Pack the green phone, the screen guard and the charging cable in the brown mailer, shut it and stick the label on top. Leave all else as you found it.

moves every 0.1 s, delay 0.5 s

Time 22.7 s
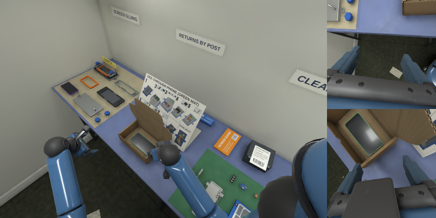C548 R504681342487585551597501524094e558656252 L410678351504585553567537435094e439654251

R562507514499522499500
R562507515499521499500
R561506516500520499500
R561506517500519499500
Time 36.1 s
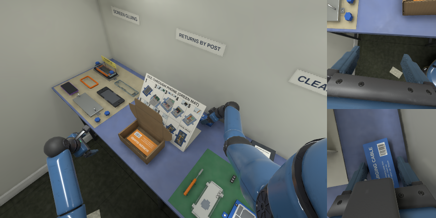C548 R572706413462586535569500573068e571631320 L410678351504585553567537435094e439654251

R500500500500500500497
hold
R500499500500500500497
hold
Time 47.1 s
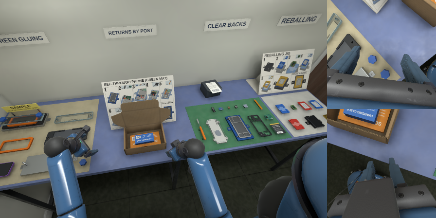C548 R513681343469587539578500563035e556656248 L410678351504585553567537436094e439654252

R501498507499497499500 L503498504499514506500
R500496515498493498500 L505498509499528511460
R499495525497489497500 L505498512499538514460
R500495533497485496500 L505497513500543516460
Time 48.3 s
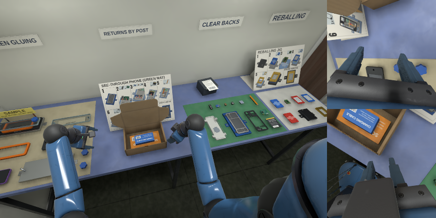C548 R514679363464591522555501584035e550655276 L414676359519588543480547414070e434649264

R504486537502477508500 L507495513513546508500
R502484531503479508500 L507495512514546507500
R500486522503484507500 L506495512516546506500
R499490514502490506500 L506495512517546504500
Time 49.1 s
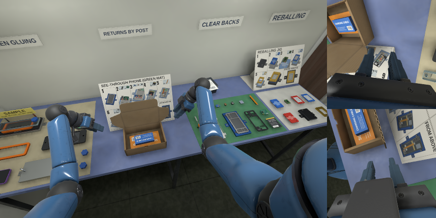C548 R520672397447584491487503599035e552631323 L419673370541587526410534527034e426636283

R500500500 L502498505509518500500
R500500500
hold
hold
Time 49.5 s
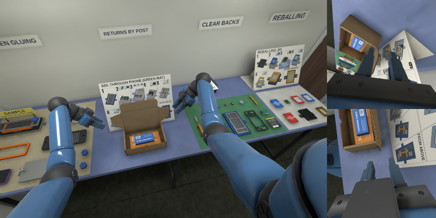C548 R520670401444582486477500597035e553624329 L422671376552584517449514585034e423627292

R490501497 L510501502500500500500
R480502494 L520502505
R477502493 L524503505
R479502494 L522502504
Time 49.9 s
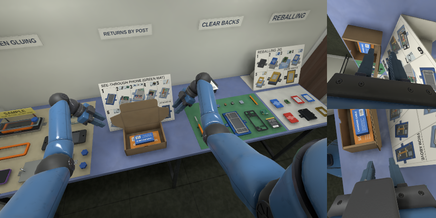C548 R519670401444582487477500597035e552624329 L423670379556582513477500597034e421621297

R487501497 L513501503
hold
hold
R501500500500500500494 L500499499500501500494
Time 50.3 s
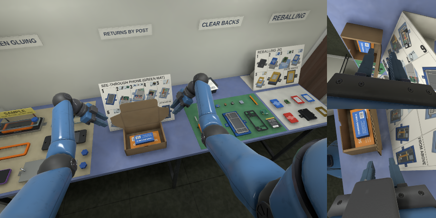C548 R515670400444582487477500597035e550626328 L427670380556582513477500597034e423622297

hold
L500500500500500500500
R500499499500500500494 L500500500
R500499499500500500494 L500499500500500500494
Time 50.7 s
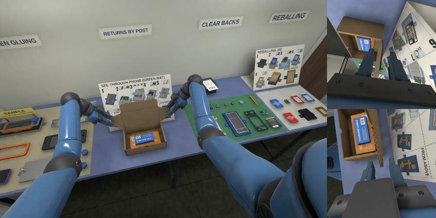C548 R509671399444582487477500597035e548627327 L433671381556582513477500597034e426623298

R500500500500500500494
R500500500500500500494 L500500499500500500494
R500499500500500500494
R500499499500500500494 L500499500500500500494
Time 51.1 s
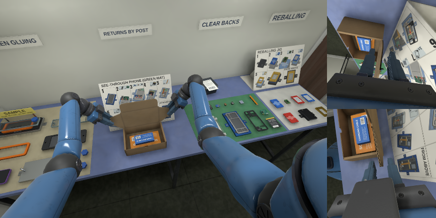C548 R509671399444582487477500597029e548627327 L433671381556582512477501597028e426622298

R500500499500500500496 L500499500
R500500500500500500497 L500500500500500500497
R500500500500500500497
L500499500500500500497
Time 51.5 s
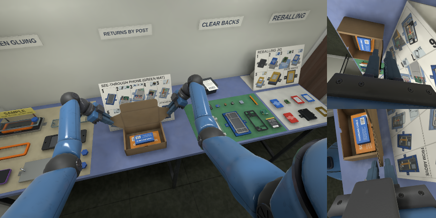C548 R509671399444582487477500597017e548627327 L433671381556582512477501597016e426622298

hold
hold
R500500499500500500497
hold
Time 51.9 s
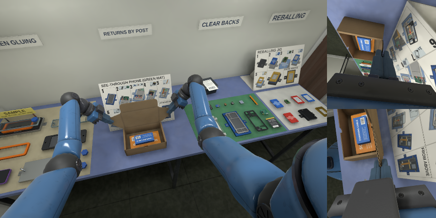C548 R509671399444582486477500597005e548627327 L433671381556582512477501597004e426622298

L500499499500500500504
R499499499500500500504
hold
hold
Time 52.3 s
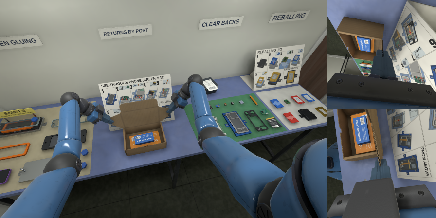C548 R510671399444582487477500597002e548627327 L433671381556582512477501597002e426622298

R500500500
hold
hold
L501500500
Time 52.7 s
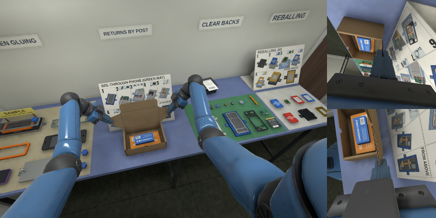C548 R509671399444582487477500597002e548627327 L433671381556582512477501597002e426622298

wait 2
R500500495500510500500 L502500496500489500500
R501500490500521500500 L504499491500478500500
R500500485500527500500 L507499486500473500500
R499500483500530500500 L508500485500471500500
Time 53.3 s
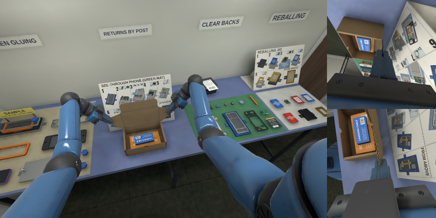C548 R510671399444582487477500597002e548627327 L433671381556582512477501597002e426622298

R497500484500531500500 L510500487500470500500
R495500485500531500500 L511500489500469500500
R493500487500531500500 L512500491500469500500
R492500487500530500500 L513500492500469500500
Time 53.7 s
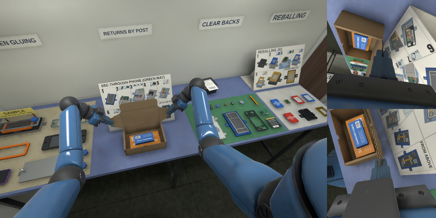C548 R510671396443582498498500600002e549633320 L434671378552582524457500590002e428630291

R490500488500530500500 L514500493500470500500
R489501488501530501500 L514500494501470500500
R489502488503530501500 L515501495504470500500
R489503488505529502500 L515503495506471500500
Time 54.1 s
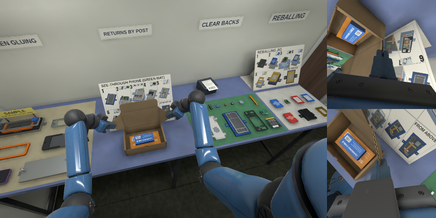C548 R509671390448582525544500590002e548646302 L438671373535582545421500561002e436644275

R489505488508527504500 L515505494509474500500
R491508487512523506500 L513508492514477500500
R495512487517516507500 L510511490518483501500
R498514487521510507500 L507514489522490503500
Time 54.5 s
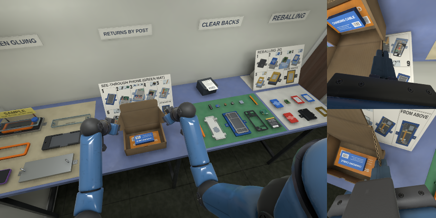C548 R504671384468580550583499556002e545653284 L445671370507581559401499513002e446651261

R501517487523505507500 L505516488524495504500
R503517489523502506500 L503517489524498505500
R503516491520501504500 L501516491520500505500
R502514494517500503500 L501514494517500504500
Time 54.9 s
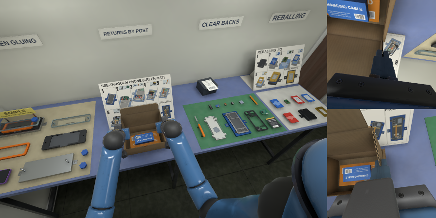C548 R500674379483567573597500524002e548656268 L450675367483567573403500478002e451655247

R501512496514500503500 L501512496514500503500
R501511497512500503500 L501511497511500503500
R500507498507500502500 L501507498507500502500
R499502499503500501500 L500502499503500500500
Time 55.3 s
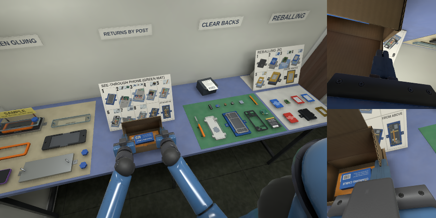C548 R501681375481540590598502519002e555656256 L452681363477540589403502474002e449657234

hold
hold
hold
hold
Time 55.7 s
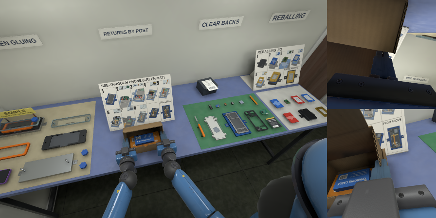C548 R501686373480520596598502520002e558656252 L453686361476520595403502475002e449657229

hold
hold
hold
L499499500500500500520
hold
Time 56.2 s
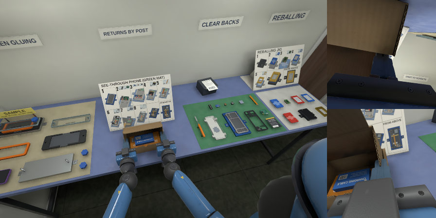C548 R501686373480519596598503520002e558656252 L452686361476519595403502475002e448657230

hold
hold
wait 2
L501499496
L504497485
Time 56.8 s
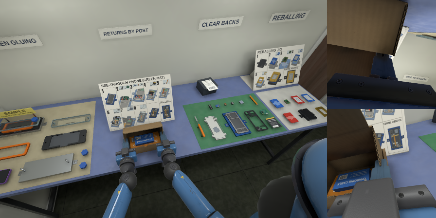C548 R501686373480519596598503520002e558656252 L452686361476519595403502475006e448657229

L507495474
L507493470
L507489472499501501536
L509480477497504504500
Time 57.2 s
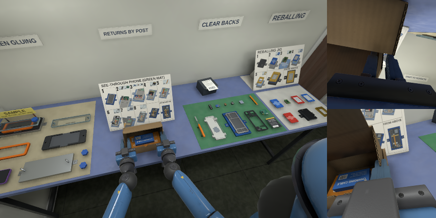C548 R501686373480519596598503520002e558656252 L452686361476519595403502475022e448657229

L511470483494507508500
L514464489491508510500
L519461495490510512500
L523460500488512515500
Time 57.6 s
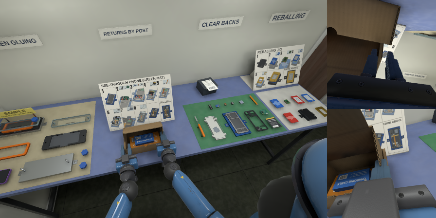C548 R501686373480519596598503520002e557656253 L455683350476520595403502475022e446656221

L525461505486514516500
L526463512484517518500
L525465517482519521500
L523469524479521525500
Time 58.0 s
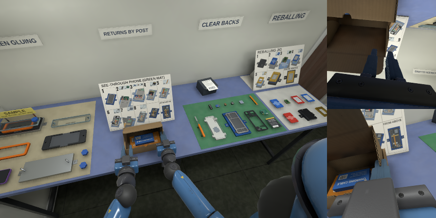C548 R501686373480519596598503520002e558656253 L461670343483528595402488486023e442655213

L520476530476524527500
L512486534475525528500
R500500500 L504496535475525528500
L497507534476524527500
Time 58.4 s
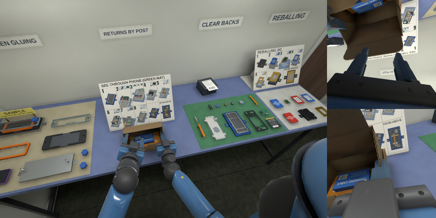C548 R501686373480519596598502520002e558656253 L473651348496548587410460518058e448657229

L492516529479522525500
L493520516485515517500
L496521502491508509500
L499522492492503502500
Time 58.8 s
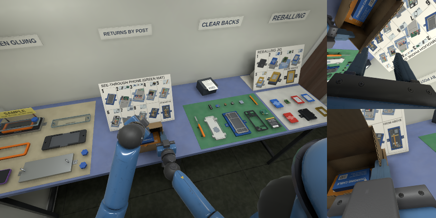C548 R501686373480519596598502520002e557656252 L479644360499573568441445559058e458652257

L501523487489500498500
L501525490487500497500
L501528494485500497500
L500529496485500497500
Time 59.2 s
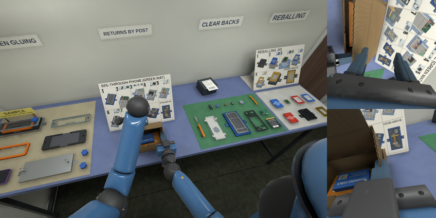C548 R501686372480519596598503520002e558656252 L476651370490588546478453585058e463642277

L500528498486500497480
L499525500490500498500
L498520503
L498514505505499501500
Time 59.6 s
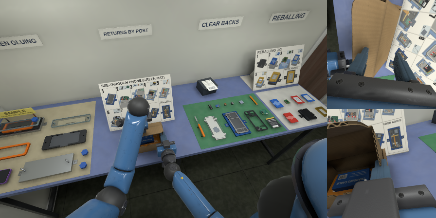C548 R501686373480518596598502520002e558656253 L477661367493595531479468592058e462641279

L499509505511499502500
L499505503509500502500
hold
hold
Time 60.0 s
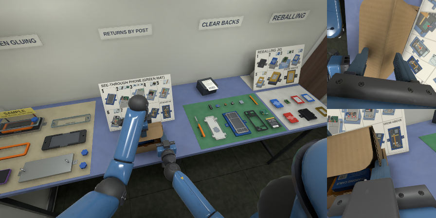C548 R501686372479519596598503521002e558656252 L477671366497599513478486597058e461638284

hold
hold
hold
R500499500500500500516
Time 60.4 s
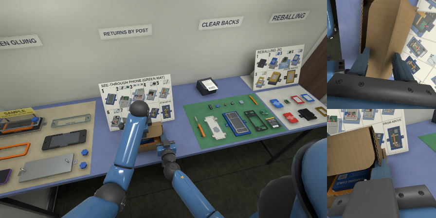C548 R501686373480519596598502520002e557656253 L476673368494597523478476595046e461640281

hold
hold
hold
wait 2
R501500497
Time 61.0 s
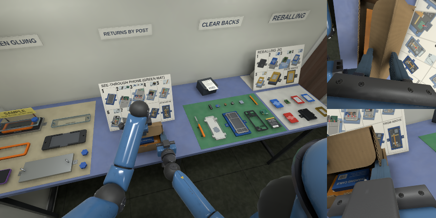C548 R501686373480519596598502520002e558656252 L476673368494597523478476595039e461640281

R503498487
R506495476
R511494470
R517494472 L501503499502500500500
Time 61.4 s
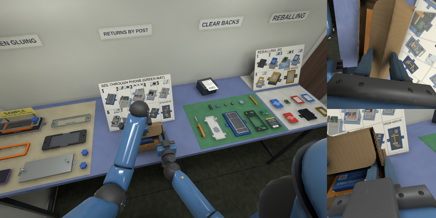C548 R501686373480519596598502520018e558656252 L476673368494597524478476595039e461640281

R524495483 L502508496507500501500
R530497495500502499500 L502513493513500503500
R532498502499508498500 L502517491517500504500
R535497504497516496508 L502519491519500504500
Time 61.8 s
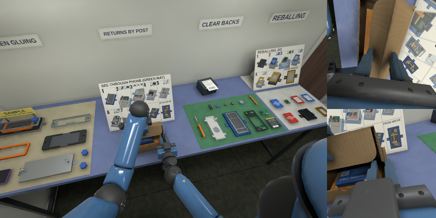C548 R503684365480519596598503520018e564655245 L476673368494597524478476595039e461641281

R545496507492524493500 L502519493519500504500
R554497508486527491500 L501518494519500504500
R556498509480526492500 L501516496517500504500
R555500509475521495500 L501513497511500502504
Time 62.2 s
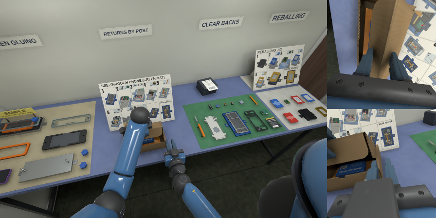C548 R512683359481520596598502519018e567653238 L477676367492594534479465591039e461645274

R552503511470513499500 L501506497497500499500
R548505513468505503500 L501501496484500496516
R542505516470495507500 L501499496478500495500
R537504518474485510500 L501500494476500495500
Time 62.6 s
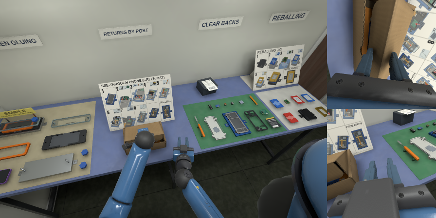C548 R532681362513531594599493488026e565653239 L477683364486580559482440578039e458653256

R534501515481476512500 L502499494478500495500
R532496511488471513500 L502500494482500496500
R527493505494475510500 L502506494489500498500
R520492500499482506500 L501512496496500499500
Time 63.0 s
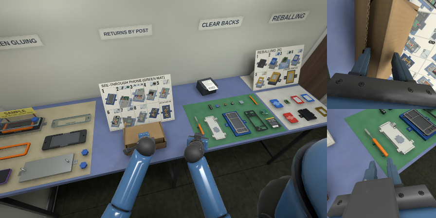C548 R557683367530570565595481476026e553656255 L478686362488583554481445581055e459652259

R510495499501491502500 L500514497
R503498500500497500500 L500512498
R499500500 L500511499
L500508499
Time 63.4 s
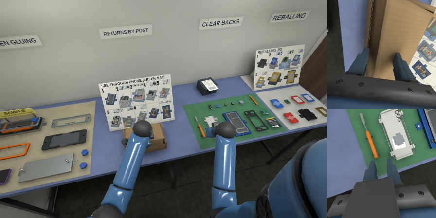C548 R572682373495587549599497515026e556656272 L478686359493596527478472594055e460647269

L499494500500500499500
L495479503499500496473
L483472512497502487500
L470473520494503478500
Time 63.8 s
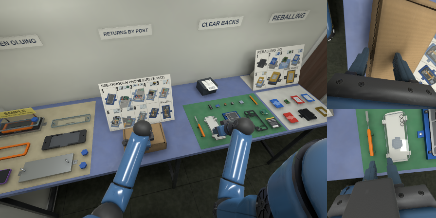C548 R576681373486587548596500528026e558655274 L478691359494597526478474594055e460648268

L461473526493503472500
L460474528493503471500
L467478523495503476500
L478484514497502484500
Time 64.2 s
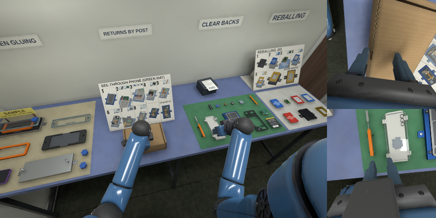C548 R576681373486587548596500528026e557655274 L477687360499597524477476594055e457647271

L490491506499501492500
L498496501500500498500
hold
hold
